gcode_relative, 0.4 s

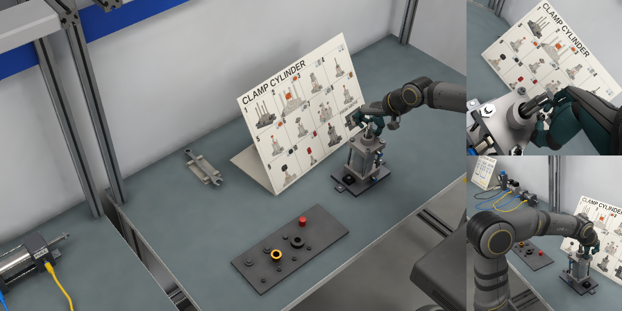R 487 51 138, 0 1 -100, 99 17 1, 11, tips 15 23 91, 14 56 92, 5 37 62. Base. Camera -191 990 1220, 56 -40 -72, -61 -79 -3

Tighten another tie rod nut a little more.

G91 G1 X-0.7 Y-0.6 Z-1.1 A-0.7 B0.5 C12.9 S11.2
